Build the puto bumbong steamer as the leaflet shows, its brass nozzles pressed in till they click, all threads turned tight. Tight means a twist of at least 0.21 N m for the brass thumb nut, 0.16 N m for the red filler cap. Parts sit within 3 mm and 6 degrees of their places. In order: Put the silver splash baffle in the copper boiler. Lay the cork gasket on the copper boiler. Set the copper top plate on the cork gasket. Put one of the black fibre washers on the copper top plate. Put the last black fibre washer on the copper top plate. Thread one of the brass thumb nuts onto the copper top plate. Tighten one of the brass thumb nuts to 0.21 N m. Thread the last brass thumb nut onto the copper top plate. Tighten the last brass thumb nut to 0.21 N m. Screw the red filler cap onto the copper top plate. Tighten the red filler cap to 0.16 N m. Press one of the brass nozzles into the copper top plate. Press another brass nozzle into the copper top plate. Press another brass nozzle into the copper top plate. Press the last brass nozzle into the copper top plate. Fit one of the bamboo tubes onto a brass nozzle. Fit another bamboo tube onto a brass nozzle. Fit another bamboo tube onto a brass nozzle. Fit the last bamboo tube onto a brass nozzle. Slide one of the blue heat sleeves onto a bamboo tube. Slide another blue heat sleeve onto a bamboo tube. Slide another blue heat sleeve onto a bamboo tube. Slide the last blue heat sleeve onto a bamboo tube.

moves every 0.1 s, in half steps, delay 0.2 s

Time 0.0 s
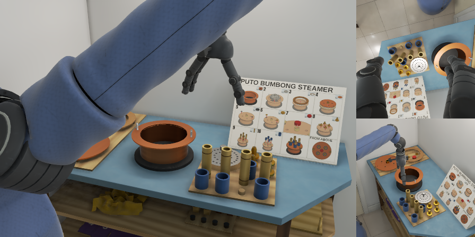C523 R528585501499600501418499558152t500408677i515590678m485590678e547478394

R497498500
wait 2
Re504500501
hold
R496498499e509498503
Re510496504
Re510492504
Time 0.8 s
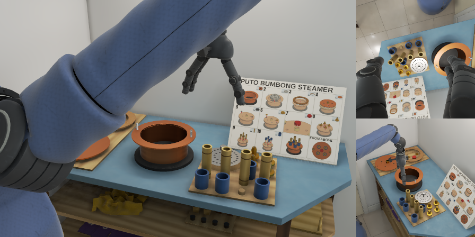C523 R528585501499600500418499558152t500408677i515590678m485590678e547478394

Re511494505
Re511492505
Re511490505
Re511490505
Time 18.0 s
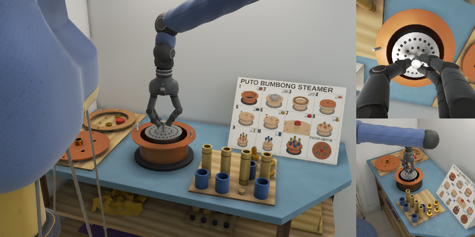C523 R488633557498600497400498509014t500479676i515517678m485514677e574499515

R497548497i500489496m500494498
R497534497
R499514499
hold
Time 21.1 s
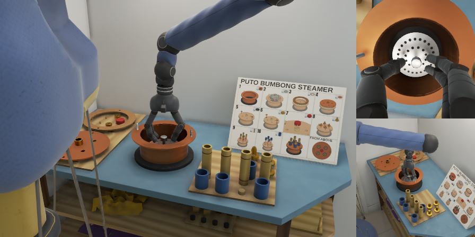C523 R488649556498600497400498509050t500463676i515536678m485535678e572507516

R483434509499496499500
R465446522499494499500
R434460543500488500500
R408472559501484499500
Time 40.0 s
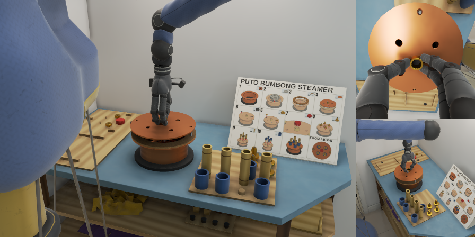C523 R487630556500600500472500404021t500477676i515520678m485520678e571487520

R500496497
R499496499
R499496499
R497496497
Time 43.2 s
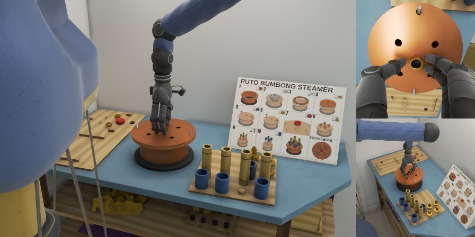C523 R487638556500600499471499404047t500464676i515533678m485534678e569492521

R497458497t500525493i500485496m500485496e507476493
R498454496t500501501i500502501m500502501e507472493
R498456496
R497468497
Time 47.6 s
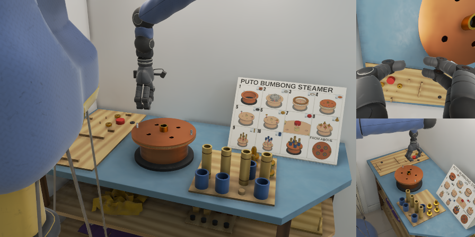C523 R468632593500600498481498402037t500467661i515526660m485526660e543489544

R475516537500496500500
R475516540500496500500
R475516540503496500500e459514522
R475518537
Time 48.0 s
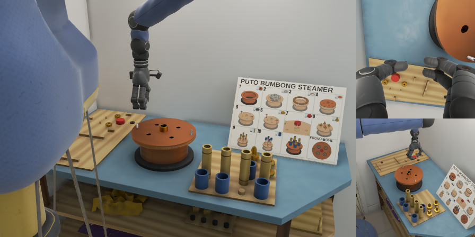C523 R463636602500600498483498401033t500471659i515527660m485527660e536493549

R474518539503498500500
R477520539501496499500
R477520539
R477522536501498501500
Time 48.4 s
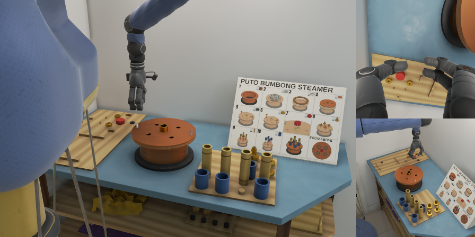C523 R458641610500600499485499401033t500471659i515527660m485527660e527496554

R478522534501496501500
R480522533
R479522530503498500500
R482522524503498500500
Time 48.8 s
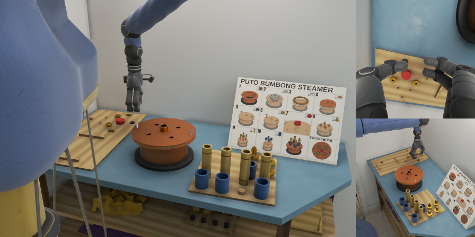C523 R453646620500600499488499401033t500471659i515527660m485527660e518500557

R486522523
R486522520501498499500
R488520516
R490518510
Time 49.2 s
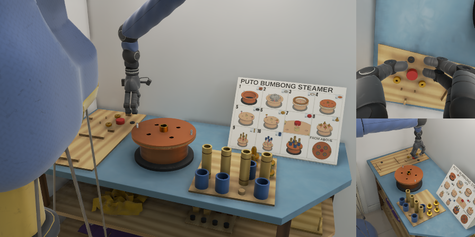C523 R450652627500600499490499401033t500471659i515527660m485527660e510505560

R492518506
R496516504
R497512500
R497508497
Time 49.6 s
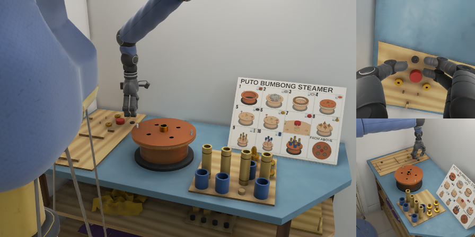C523 R448657630500600499491499400033t500471659i515527660m485527660e505509561

hold
hold
hold
R494508500
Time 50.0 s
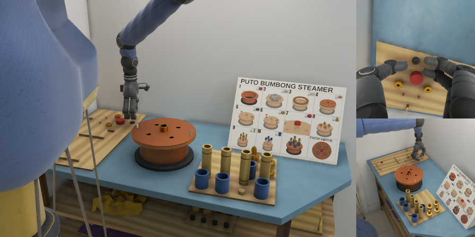C523 R448660630500600500490500400033t500471659i515527660m485527660e504511561

R492520500500498500500e476516502
R491526497
R496526499
R500524497
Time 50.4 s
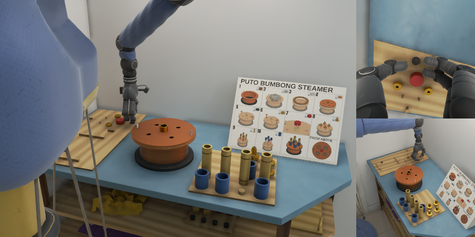C523 R447663630500600499491499400033t500471659i515527660m485527660e502513561

R500518497
R499508499
hold
hold
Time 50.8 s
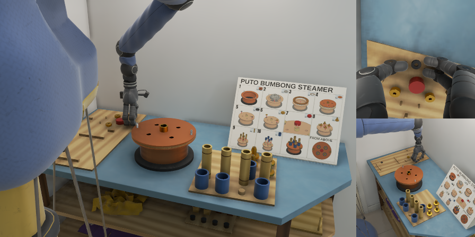C523 R447668630500600499491499400033t500471659i515527660m485527660e500516561

R497498497
Rt500504500i500496500m500496500
Rt500505500i500495500m500495500
Ri500495500
Rt500503500i500495500m500495500
Rt500502500i500495500m500495500
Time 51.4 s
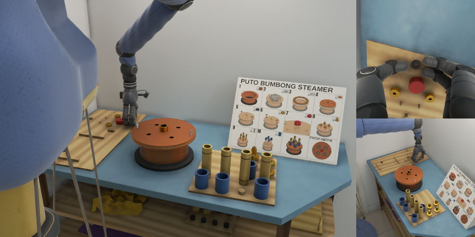C523 R447668630500600500491500400027t500474658i515524660m485524660e500517561

Rt500502500i500495500
Rt500503500i500495500m500495500
Rt500504500i500495500m500496500
Ri500495500m500496500
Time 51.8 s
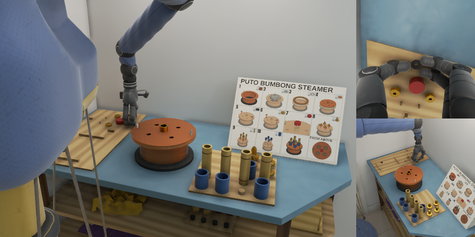C523 R447668630500600500491500400019t500477658i515518660m485519660e500517561

Rt500504500i500495500m500495500
Rt500499500i500495500m500501500
Ri500494500m500501500
Ri500494499
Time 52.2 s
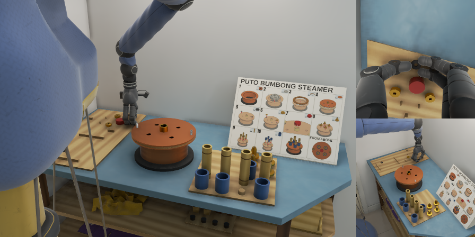C523 R447668630500600500491500400013t500480659i515514660m485516660e500517561

Rt500502499i500500499m500499499
Rt500504499i500500499m500497499
Rt500505499
Rm500496499
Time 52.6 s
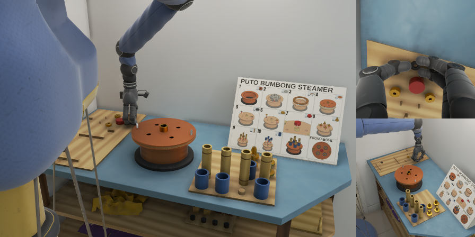C523 R447668630500600500491500400011t500479658i515510660m485516660e500517561

Rt500503499i500498499
hold
hold
R499486499
R500470497500502500500
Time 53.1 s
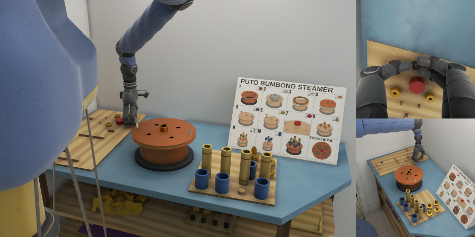C523 R447668630500600500491500400011t500481658i515511660m485516661e500517561

R507448490500506500500t500502499m500497498
R516434477500510500500
R534432458500522500500
R550434442500532500500
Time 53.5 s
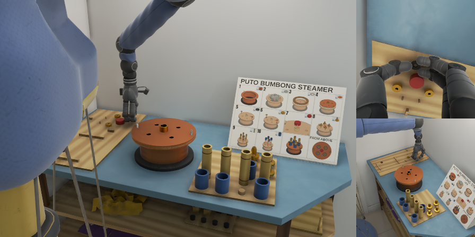C523 R447664630500600500490500400010t500481659i515511660m485516661e504512561

R561444431500536500500t500503499m500497499e597470465
R563452428497540500500e594478460
R563460425497542500500e590486455
R565462426499542499500e589486450
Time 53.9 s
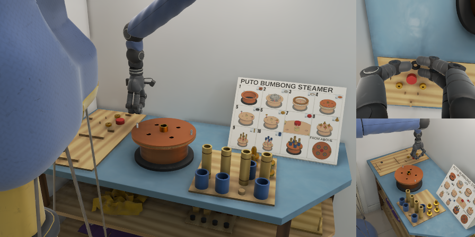C523 R456650620500600501472501404010t500480659i515511660m485516660e524503554

R565468424497542500500e584492447
R566472419497542500500e586492441
R567472421499544499500
R569478419497544500500
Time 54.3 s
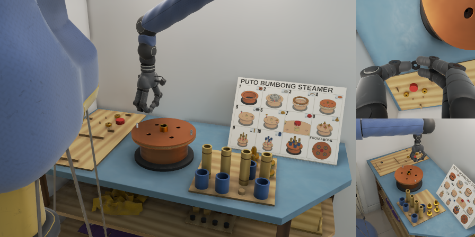C523 R472641602500600501440500420010t500480659i515511660m485516660e544500543

R566474425499542501500
R566480422499542499500
R567482421499544499500e568496426
R567486421497544500500e567496421
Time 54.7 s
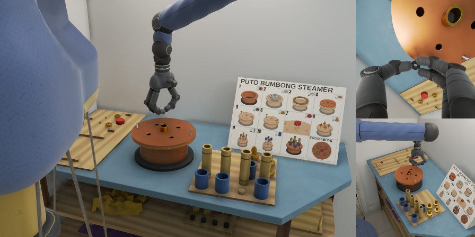C523 R486636586500600501419500441010t500480659i515511660m485516660e564498527

R567490421499544499500e565498418
R566494422499542499500e562502415
R559500432500538500500e552500422
R548508441500532500500e542504433
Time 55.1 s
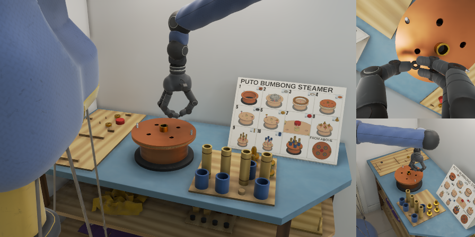C523 R503633567500600500403500475010t500480659i515511660m485516660e579497509

R527510463499520499500
R514510483499510499500
R503506494t500502499i500499499
hold
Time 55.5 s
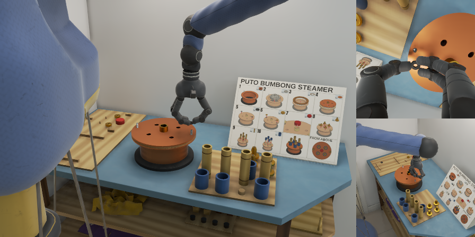C523 R513634554500600501400500499010t500480659i515511660m485516660e587498496

hold
hold
R498498484
R498498473
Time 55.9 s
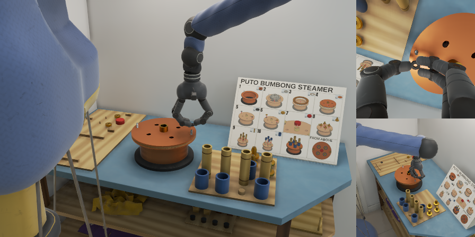C523 R514636554500600500400500500010t500480659i515511660m485516660e588498495

R498498473
R499500477
R497500483
R497500489
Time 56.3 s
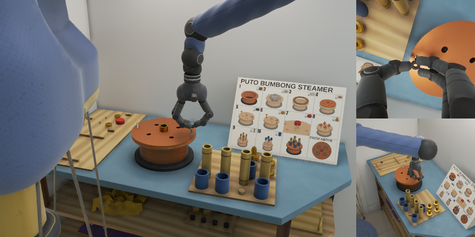C523 R514636550500600500400500500010t500480659i515511660m485516660e589499493

hold
R499500499
R499502499
R497502497
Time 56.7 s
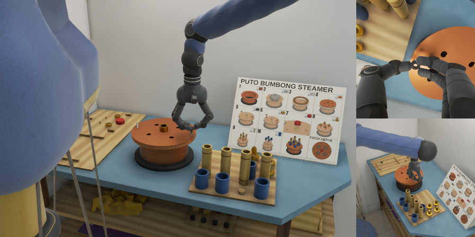C523 R514636547500600500400500500010t500480659i515511660m485516660e589499491

R497504497
R499504499
R499502499
hold
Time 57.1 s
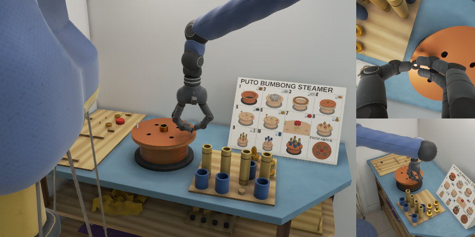C523 R514638547500600500400500500010t500480659i515511660m485516660e589500492

hold
hold
R499504499
R497512497
R499516499
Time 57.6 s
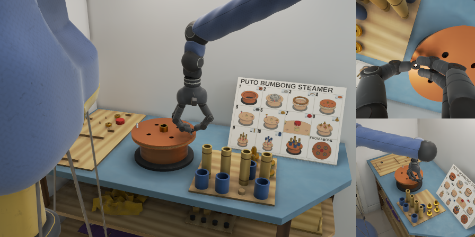C523 R514638547500600500400500500010t500480659i515511660m485516660e589500492

R499514499i500499500
R499506499m500497498
R499500499
hold
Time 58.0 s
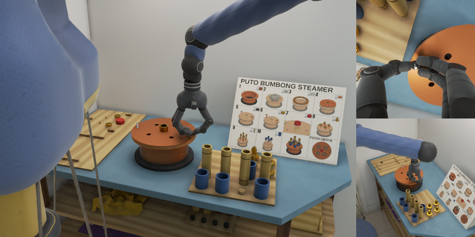C523 R514642547500600500400500500010t500480659i515511660m485516660e589502492

hold
Rt500501499m500499499
Rt500501500i500500501m500500501
Rt500498500i500502500m500502500
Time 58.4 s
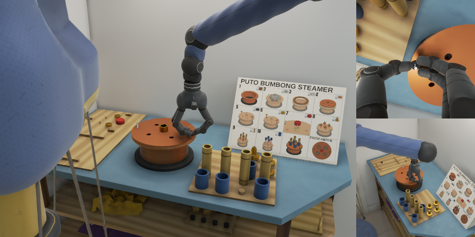C523 R514642548500600500400500500010t500480659i515511660m485516660e589502492

Rt500497500i500503500m500503500
Rt500495500i500505500m500504500
Rt500490500i500515500m500510500
Rt500493500
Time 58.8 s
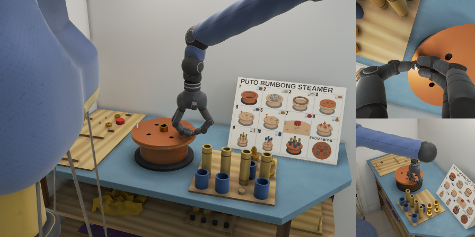C523 R514642548500600500400500500015t500478659i515513660m485518660e589502492

Rt500496500
hold
hold
Rt500501500
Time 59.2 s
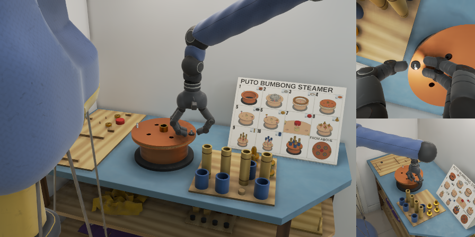C523 R514642548500600500400500500033t500471659i515526660m485527660e589502492

hold
R497488497
R497474497
R496464499e506478494
R492462500e501480499
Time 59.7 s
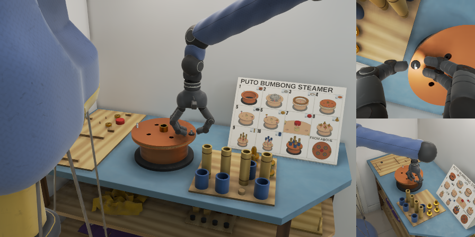C523 R514641547500600500400500500033t500472659i515527660m485527660e589502492

R475466501
R449472504
R417476509500498500500
R390480511e450506582
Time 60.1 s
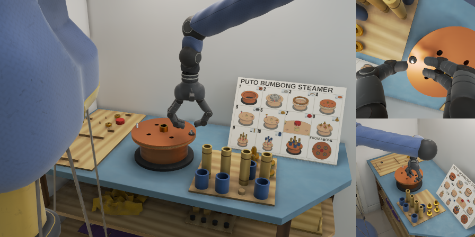C523 R512634548500600500400500500033t500472659i515527660m485527660e589498493

R374486513500498500500e433504599
R369492513500496500500e422510602
R369498510e419518597
R369502510500498500500e410522594
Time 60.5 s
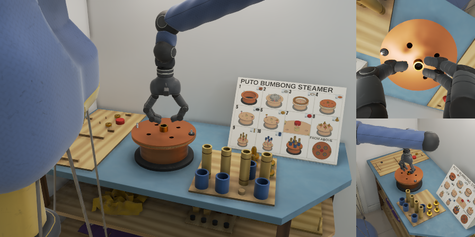C523 R486630551500600500400500499033t500472659i515527660m485527660e578499511

R372506510500498500500e409524587
R372508510e400528582
R370510511499498501500e398528574
R369512513501496501500e393528569
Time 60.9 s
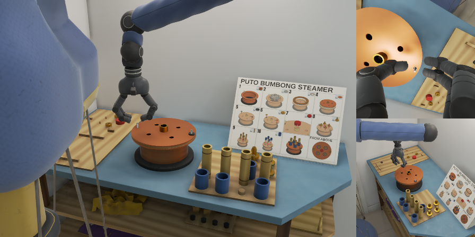C523 R458632554501600500400501497033t500472659i515527660m485527660e556503533

R369518510501496501500e391530562
R370520509e387532555
R376524511500498500500e388530548
R376528511
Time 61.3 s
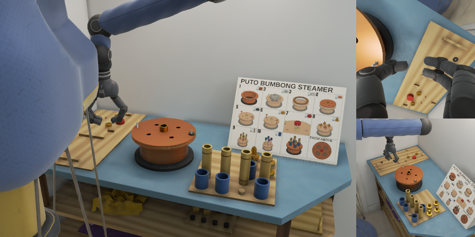C523 R429636557500600500400500495033t500472659i515527660m485527660e531509550

R376536511501496501500
R380542510
R393548508e401544514
R411556506501498501500e414542506
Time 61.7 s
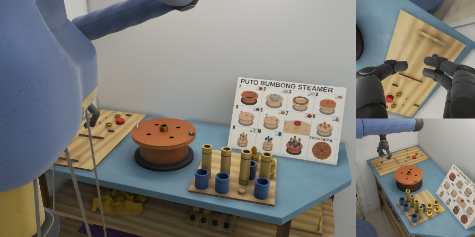C523 R402643560500600499400500493033t500472659i515527660m485527660e504517560

R439556503e441542499
R465552502e467540494
R486536500e489526495
R497516500
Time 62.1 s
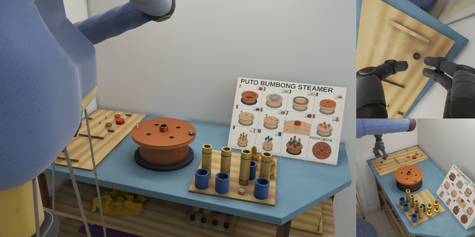C523 R386654562501600499400500492033t500472659i515527660m485527660e484526562

hold
hold
hold
R503502494
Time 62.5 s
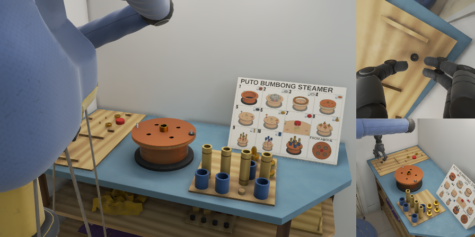C523 R384659562500600499400500492033t500472659i515527660m485527660e482530561

R507506490
R505506491
R501508496
R499520499
R499534499
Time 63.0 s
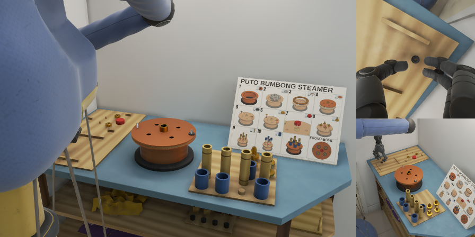C523 R385660561500600500400500492033t500472659i515527660m485527660e483530561

R499534499
R499524499
R497512497
hold
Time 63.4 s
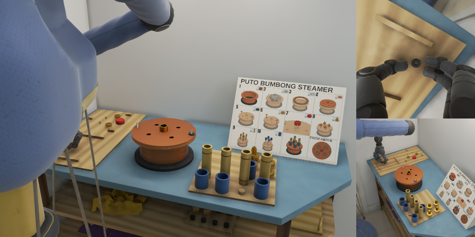C523 R385667561500600499400500492033t500472659i515527660m485527660e482535560

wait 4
R500500497
hold
hold
R499500499
hold
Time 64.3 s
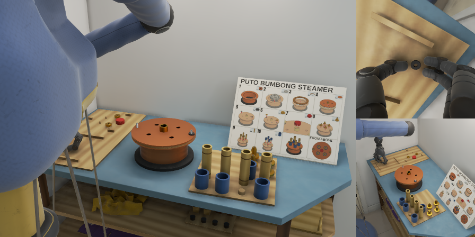C523 R385668561500600500400500492033t500472659i515527660m485527660e482536559

Rt500505500i500495500m500495500
hold
Ri500495500m500495500
Rt500503500i500495500m500495500
Ri500495500m500495500
Rt500503500i500495500m500495500
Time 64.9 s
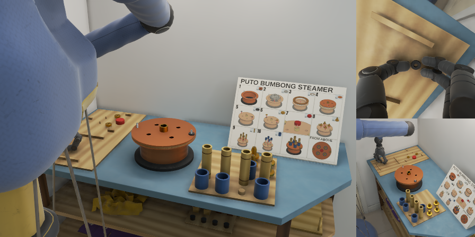C523 R385668561500600500400500492024t500476659i515523660m485522660e482536559

Rt500503500i500495500m500495500
Rt500504500i500495500m500495500
Rt500504500i500495500m500495500
Rt500504500i500495500m500495500
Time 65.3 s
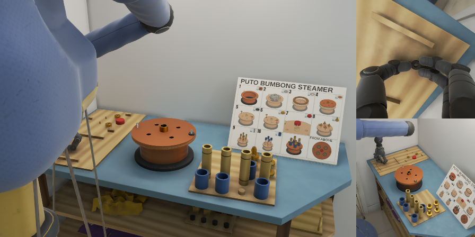C523 R385668561500600500400500492015t500479659i515517660m485517660e482536559

Rt500500499i500499499m500499499
Rt500502498i500498498m500498498
hold
Rt500504499i500497499m500497499
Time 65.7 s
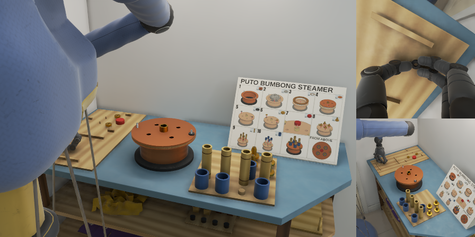C523 R385668561500600500400500492011t500481659i515514661m485514661e482536559

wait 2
R499486499
R501472499
R506466500501496499500
R514464500500492500500e517468508
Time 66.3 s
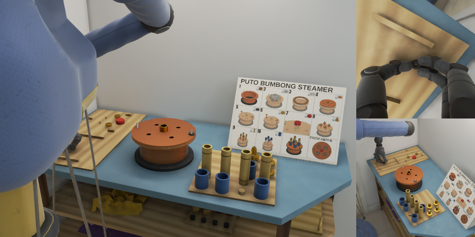C523 R385668561500600500400500492011t500481659i515514660m485514660e482535559

R541454503500480500500
R569446505500468500500
R585448504500460500500
R591452504499456499500
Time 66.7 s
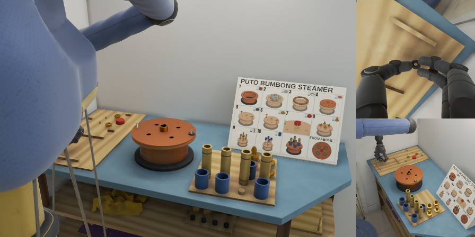C523 R388661561500600500401500487011t500481659i515514660m485514660e488528561

R591454506499456499500e580438491
R592454508499456499500e582434487
R594456506499456499500
R594460506499456499500
